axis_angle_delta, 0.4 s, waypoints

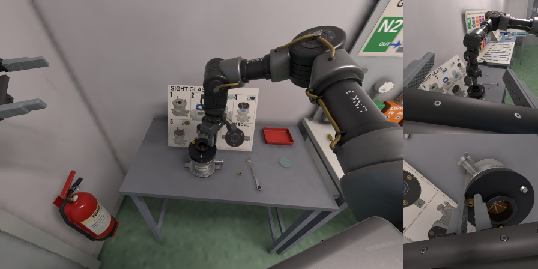R 569 -233 141, 0 0 -100, -57 82 0, 12. L 554 181 476, 0 -100 4, -94 -1 -34, 110. Base. Camera 128 -28 635, 69 -25 -68, -34 -94 0

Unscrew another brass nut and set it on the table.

right position: 0.0 0.0 0.0; rotation: 0.00 0.00 1.00 55.9; gripper: 0.9
left position: 0.0 0.0 0.0
base: 0.0 0.0 0.0
